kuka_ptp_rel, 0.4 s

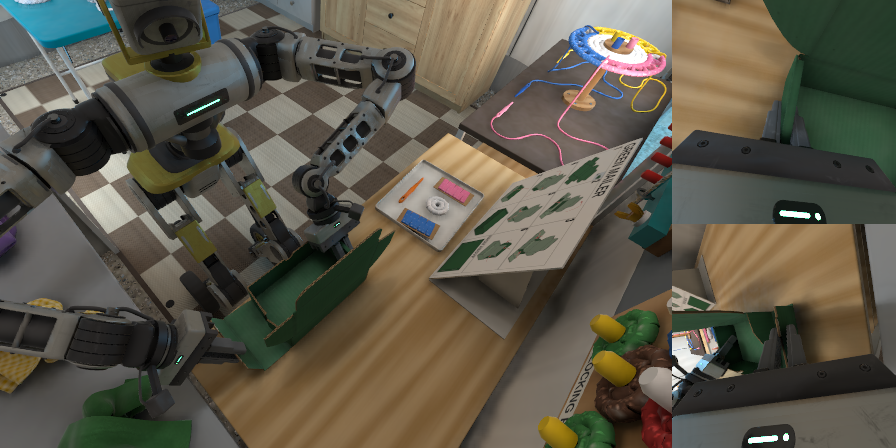R joints 84 75 -92 112 -77 43 -142, 469 -234 69, 41 55 -72, -2 -79 -61, 10. L joints 98 25 -115 116 47 -71 103, 474 63 21, 62 -2 -78, -2 -100 0, 10. Torso joints 271. Base. Camera 676 -244 687, -36 44 -82, 72 69 6

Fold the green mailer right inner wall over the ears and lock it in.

R: PTP_REL {A1 -3.87, A2 -0.30, A3 -1.17, A4 -3.17, A5 -0.19, A6 -2.13, A7 -5.36}
R: GRIP(0.0)
L: PTP_REL {A1 -0.09, A2 -0.08, A3 -0.03, A4 -0.33, A5 0.09, A6 0.21, A7 -0.17}
L: GRIP(7.2)
SET_base({forward -0.1, left -0.1, turn_left -0.06})
